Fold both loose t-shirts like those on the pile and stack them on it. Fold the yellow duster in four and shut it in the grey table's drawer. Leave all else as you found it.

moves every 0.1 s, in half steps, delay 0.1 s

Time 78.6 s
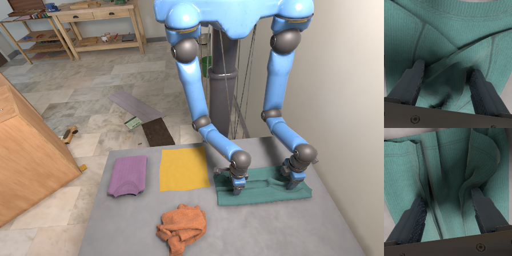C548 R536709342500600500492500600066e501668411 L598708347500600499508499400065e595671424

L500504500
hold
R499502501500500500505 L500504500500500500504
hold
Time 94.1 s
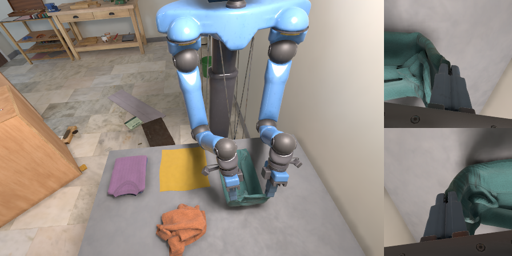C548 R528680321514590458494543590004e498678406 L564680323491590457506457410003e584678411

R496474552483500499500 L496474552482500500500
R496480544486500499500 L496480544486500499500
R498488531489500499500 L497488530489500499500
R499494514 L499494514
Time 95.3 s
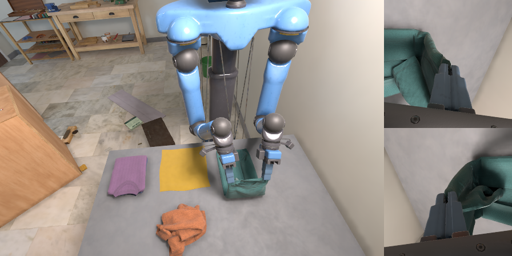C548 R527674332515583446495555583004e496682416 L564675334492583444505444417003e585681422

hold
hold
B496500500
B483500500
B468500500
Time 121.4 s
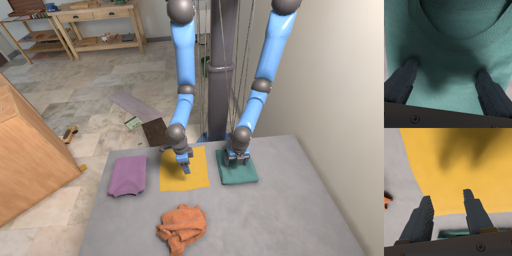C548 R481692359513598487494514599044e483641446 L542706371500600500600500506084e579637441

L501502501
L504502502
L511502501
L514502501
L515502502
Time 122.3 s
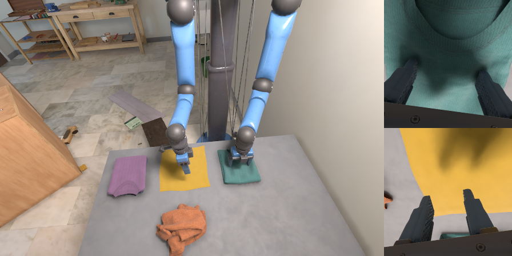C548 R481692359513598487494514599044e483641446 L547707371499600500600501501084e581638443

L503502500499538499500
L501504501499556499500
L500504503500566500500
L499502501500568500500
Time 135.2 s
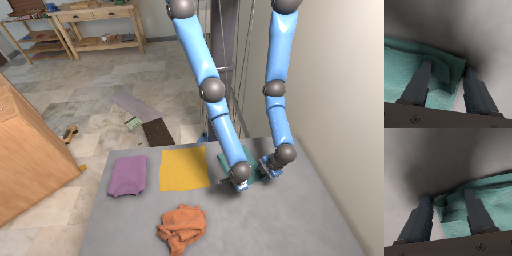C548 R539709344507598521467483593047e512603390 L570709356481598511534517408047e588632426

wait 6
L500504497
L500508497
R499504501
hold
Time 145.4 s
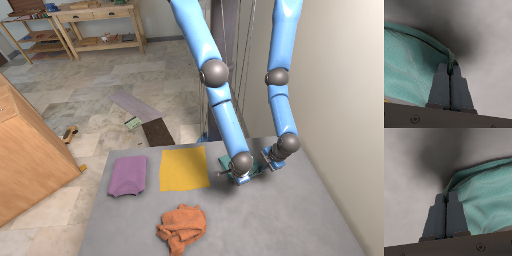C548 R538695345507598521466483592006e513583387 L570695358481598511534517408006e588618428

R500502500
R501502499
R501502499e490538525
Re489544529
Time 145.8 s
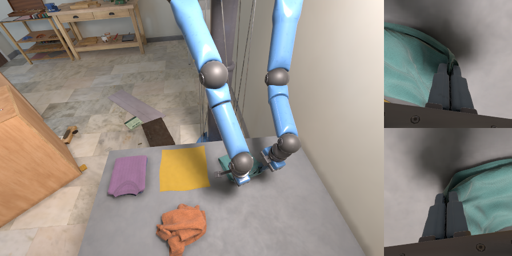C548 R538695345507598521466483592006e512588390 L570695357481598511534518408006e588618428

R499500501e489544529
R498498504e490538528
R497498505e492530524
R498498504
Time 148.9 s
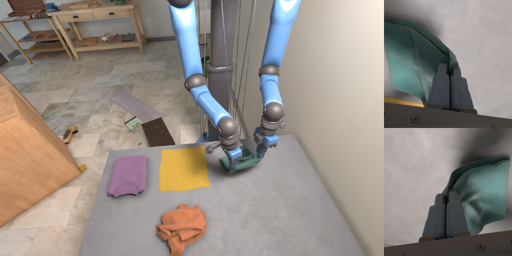C548 R534676357520597486466520592006e493624440 L566676368494597476534479408006e590627459

R490432536475500490500 L488434538475500490500
R491430529476500492500 L490432531476500492500
R493430525478500493500 L492432524479500495500
R496428520479500492500 L495430521481500493500
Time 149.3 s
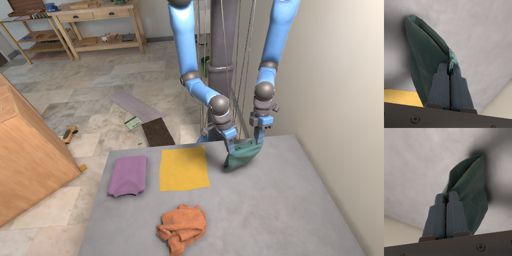C548 R531661364526591469468538587006e487627454 L563661375500591459532461414006e594627471

R495426518482498492500 L493428519483500493500
R488428519488496495500 L486430521488498495500
R485436519492496497500 L482436522492496497500
R484450515 L481450517496496498500
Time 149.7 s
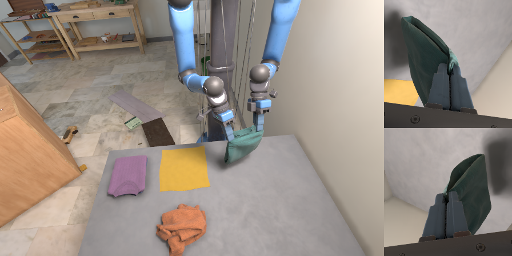C548 R529646368530587460468549582006e485627460 L561646380504586450531451419006e596627473

R485468508497498500500 L485466511497498500500
R491484502 L493486504
R499496501 L499496501
L500500500
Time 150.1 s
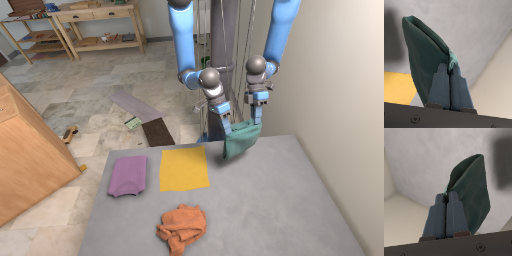C548 R527641369531586460468549581006e484627460 L559641382505586449532450419006e595627471

hold
hold
hold
hold
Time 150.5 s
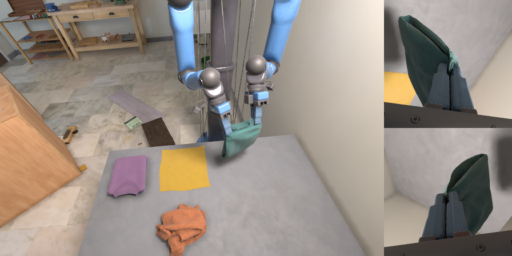C548 R527641369531586460468549581006e484627460 L559641382505586449532450419006e595627471

hold
hold
hold
hold
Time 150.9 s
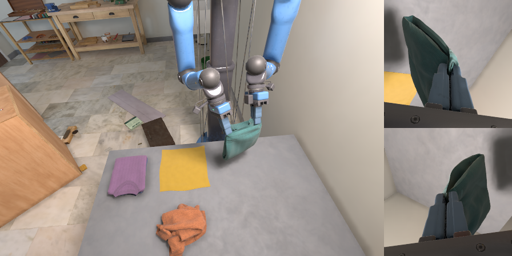C548 R527641369531586460468549581006e484627460 L559641382505586449532450419006e595627471

R500500500499500499500
hold
hold
hold
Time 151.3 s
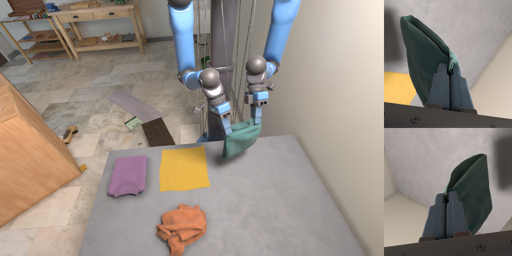C548 R527642369531586459468550581006e484627460 L559641382505586449532450419006e595627471

hold
hold
hold
R500498500 B501499497
B505492488
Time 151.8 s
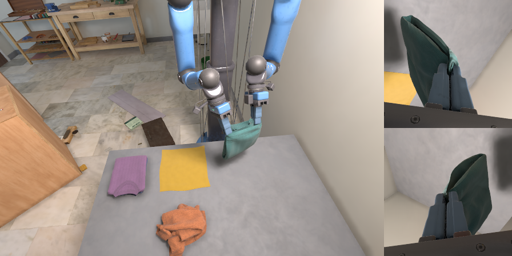C548 R527641369531586459468550581006e484627460 L558641382505586449532450419006e595627471

B510482475
B516472462
L486500494500500497500 B520464450
B524457441
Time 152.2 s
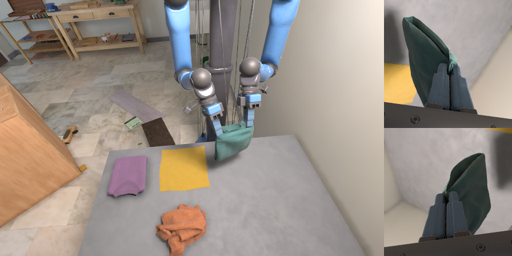C548 R509641366527586456475550583006e471627459 L542641375500586448525450417006e582627458

B526451433
L497500503 B528448429
B528447427
B527449429
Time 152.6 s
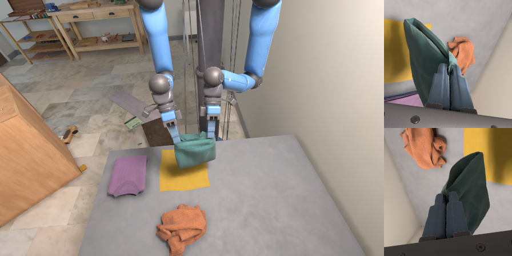C548 R463642361518586452493550586006e445627461 L496642363490586450507450414006e554627436

B525451432
B523456439
B520463449
B516472460
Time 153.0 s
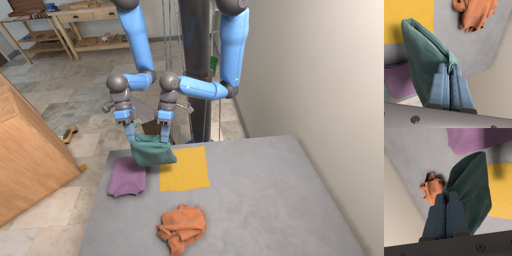C548 R419642367508586449510550586006e424627468 L453642363481586452489450414006e526627423

B511481472
B506491486
hold
hold
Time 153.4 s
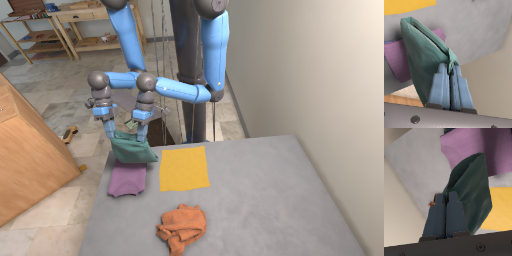C548 R404642371505586449516550585006e418627471 L437642365477586454483450415006e517627420

hold
hold
hold
hold
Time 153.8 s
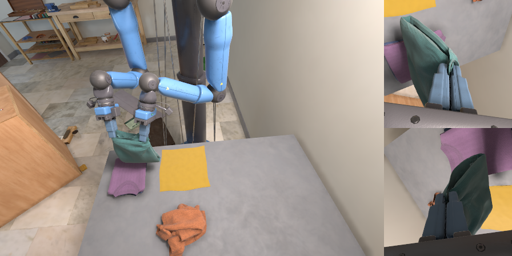C548 R406641371504586449516550585006e418627471 L439641364477586454484450415006e518627420

hold
hold
hold
hold
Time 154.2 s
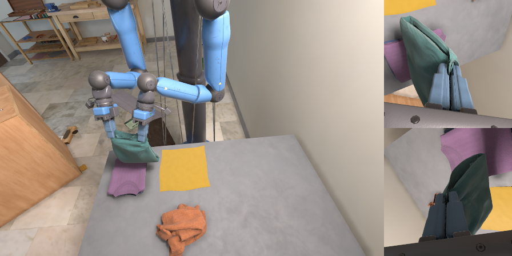C548 R405641371505586449516550585006e418627471 L439641364477586454484450415006e518627420

hold
hold
hold
R500504500 L500504500
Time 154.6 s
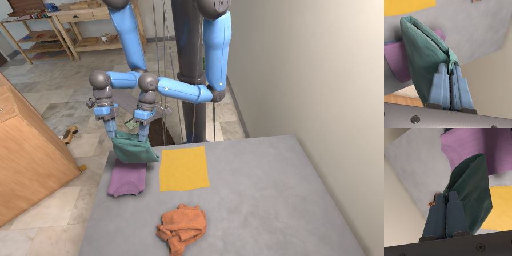C548 R406641371505586449516550585006e418627471 L439641364477586454484450415006e518627420

R501518501e500518500 L501518501e500518500
R501532501e500536500 L503532500e499536499
R500540500e500544497 L500538500e497544500
R499534499e500538497 L499534499e497538500
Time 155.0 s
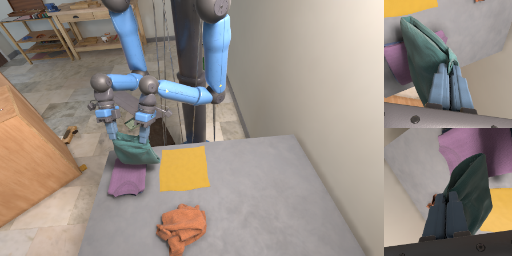C548 R406647371504586449516550585006e418633471 L439647364477586454484450415006e518633421

R500524500e499526499 L499524499e500526500
R500508500
hold
hold
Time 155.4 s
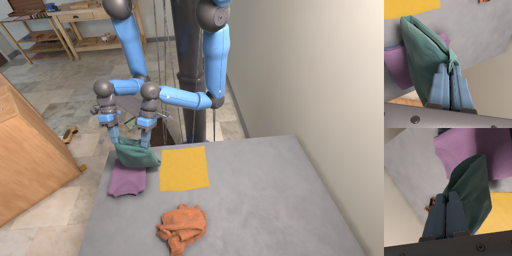C548 R405651371505586449516550585006e418636470 L439651364477586454484450415006e517636420

L501502501
hold
hold
hold
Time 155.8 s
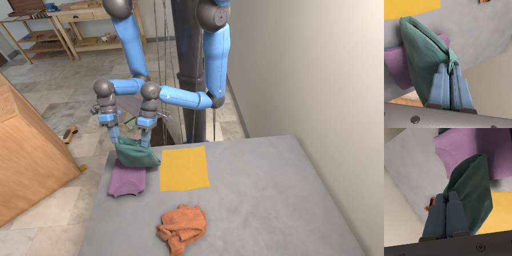C548 R406651371505586449516550585006e418636471 L439651364477586454484450415006e518636420

hold
hold
hold
hold
hold
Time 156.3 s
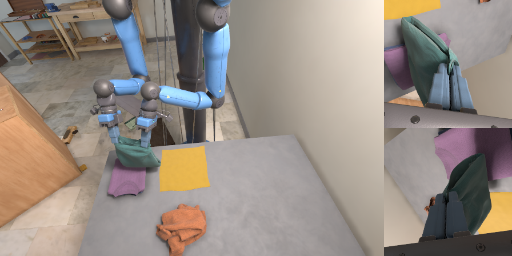C548 R406651371505586449516550585006e418636471 L439651364477586454484450415006e518636420

hold
hold
hold
R491500502501498499500 L491500505501498499500
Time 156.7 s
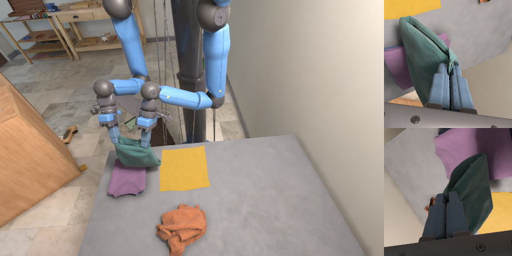C548 R406651371505586449516550585006e418636471 L439651364477586454484450415006e518636420

R481500503504496499500 L482500510504496499500
R471502504506492500500 L472502514507492499500
R463506507507490499500 L465504518507490499500
R461506508509490498500 L462506521509490498500
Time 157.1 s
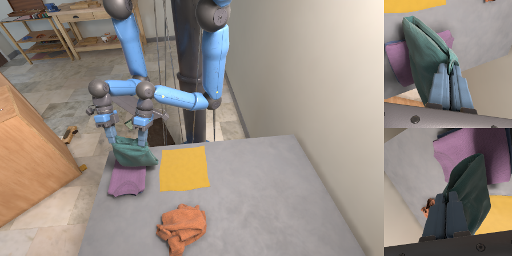C548 R400652372508588453511546588006e417636467 L433652367480588456488454412006e511636418

R463506509510490499500 L466506522510488499500
R467508511510490499500 L469506522508488500500
R470508511507490499500 L470508524508490500500
R471512513507490499500 L472512525507490499500
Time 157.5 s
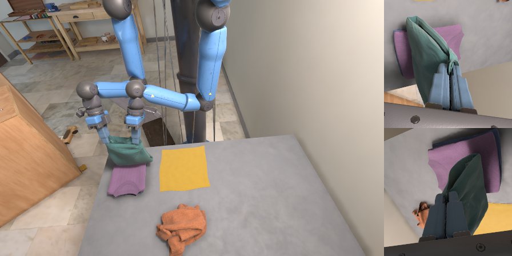C548 R392653374512590459505540591006e415636463 L426653372484591461496460409006e504636416

R471514513507490502500 L470514527507490499500
R472518514507490502500 L473518527507490499500
R475520514506490500500 L476520527506490500500
R481516512506490500500 L480516523506490500500
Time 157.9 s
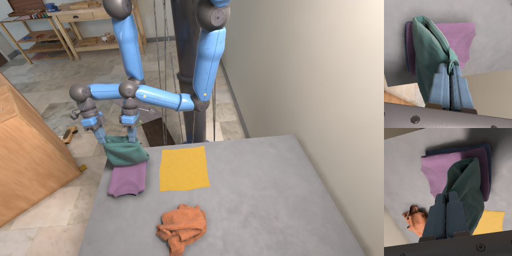C548 R386657376515592465497536593006e413636461 L420657378488592464503464407006e498635415

R488512511 L488512516506494500500
R494506505503498500500 L495506510
L498502504501500501500
hold
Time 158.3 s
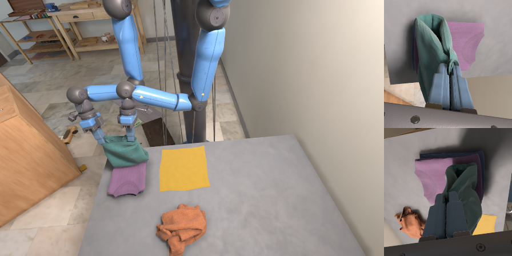C548 R384659378516593467494534594006e412636460 L418659380488593465506466406006e497635415

hold
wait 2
R499500501
L499498501
hold
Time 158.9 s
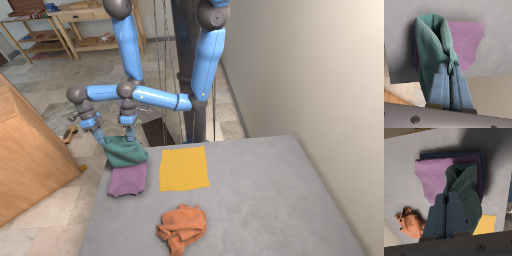C548 R384659378516593467494534594006e412636460 L418659380488593466506466406006e497635415

hold
L500500500
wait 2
R499500490 L502500490
R501502477503498500500 L503504479503498500500
R502506466506498500500 L503508465506498500500
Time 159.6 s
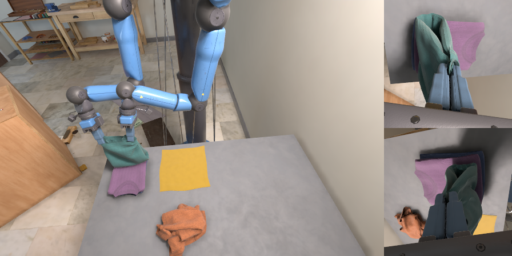C548 R384659376516593468494534594006e411635458 L418659379488593466506466406006e497635415

R502510458506500500500 L502510455506500500500
R504514456507500502500 L502514455507500502500
R504516459507500502500 L502518458507500502500
R503518462508500500500 L504520459508500500500
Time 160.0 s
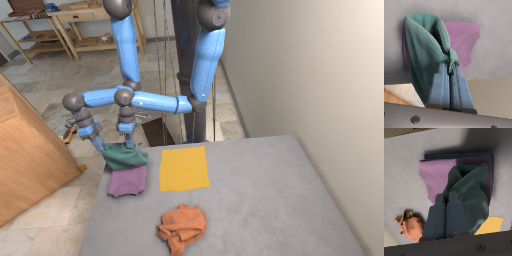C548 R385662366516595473493528596006e409634450 L418663368488595471507472404006e496634412

R502522463508500500500 L505522463508500500500
R502528463508500500500 L502526466508500500500
R502532466508500500500 L502532466508500500500
R502534469510500502500 L502534466510500502500
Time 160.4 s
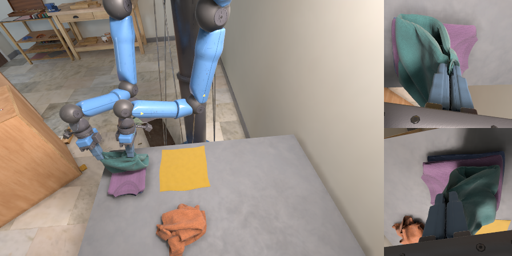C548 R386668359515597479493522597006e406631442 L419668361488597477507478403006e495634409

R502536469510500502500 L502536469511500501500
R502536472510500499500 L502536472511500501500
R500536473511500501500 L503536473511500501500
R500538476511500501500 L503538476510500502500
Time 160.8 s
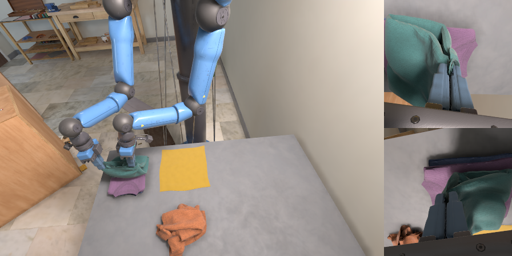C548 R386676352515598487493514599006e405628433 L420676354487598485507486401006e493633405

R503540476511500501500 L501540477511500501500
R501540477511500501500 L501542477511500501500
R501540480511500501500 L501542480511500501500
R501542483513500502500 L502542482511500501500
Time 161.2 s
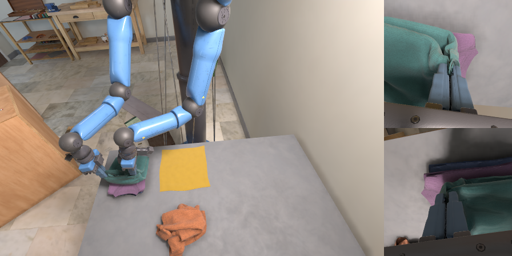C548 R386686347515599497493504600006e403622424 L420687349487599495507496400006e491632401

R501540483513500502500 L501540483513500502500
R501534486511500501500 L501534489511498501500
R500524492508500500500 L502522493508498500500
R500510497 L500512497506500500500
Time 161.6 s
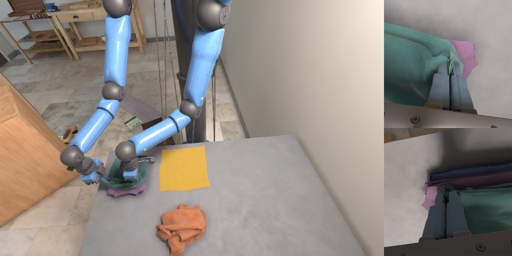C548 R386694344514599505493496600006e401615414 L420693346486599503507504400006e488630397

hold
R500500503
hold
L501500501
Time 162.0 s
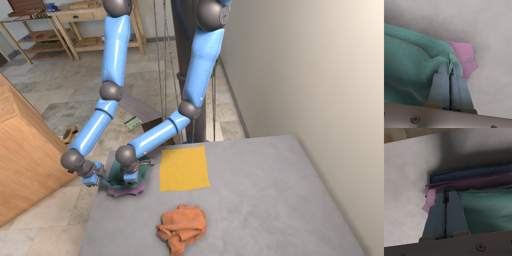C548 R386694344514599506493495600006e401615414 L420694346486599504507505400006e488630396

hold
hold
hold
hold
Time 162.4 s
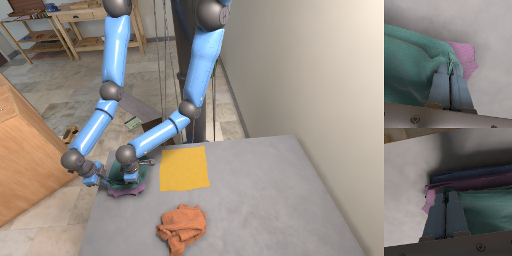C548 R386694344514599506493495600006e401615414 L420694346486599504507505400006e488630396

R501502499 L501504499497500500500
R500506497499502501500 L500508497
R500512494496502501500 L500512497496500498500
R500516494494500500500 L500514494494502500500
R502514496494500500500 L500514494494502500500
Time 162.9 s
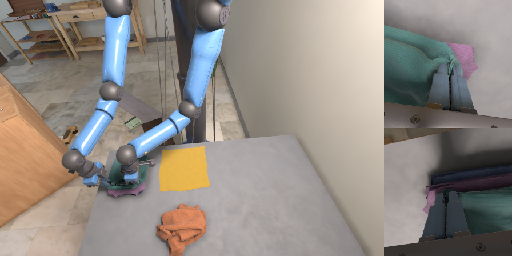C548 R387696343514599504494497600006e401615414 L420696345486599501507502400006e488630397

R500510497496500501500 L502512496
L503510497497500500500
L503508497
hold
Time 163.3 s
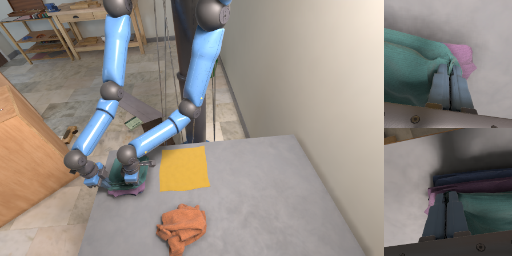C548 R386697343513599501493500600006e401615415 L420697345486599499506500400006e488630397

hold
hold
hold
R500506494497502500509 L503510495499498499509
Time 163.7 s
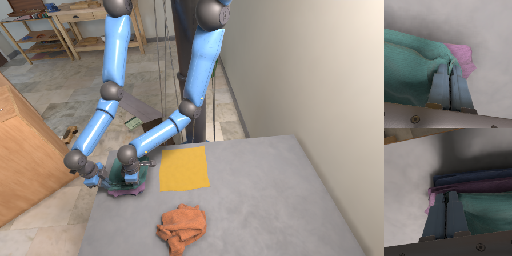C548 R387697342513599501493500600006e401615415 L420697345486599499506500400006e488630397

R502506490496502498518 L503510489496498498518
R501506489496500498500 L502510487496500498500
R499506487494500500522 L502512487496500498523
R501504489 L505512490496500498500
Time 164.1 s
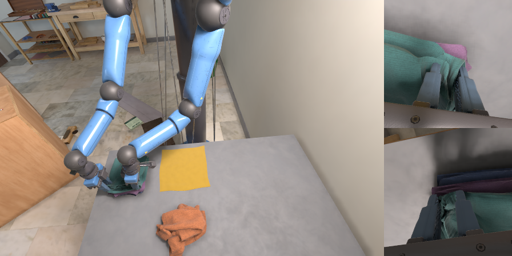C548 R387698340514599497494504600034e401615414 L420697342486599496507497400033e488630397

R502504493497500500500 L504512496496500498500
L503512497
R500504497497500500500
R500504494
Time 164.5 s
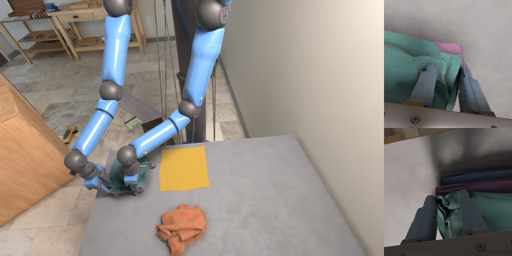C548 R387698340514599496494505600034e401615414 L420697342487599494507495400034e488630396

hold
hold
hold
hold
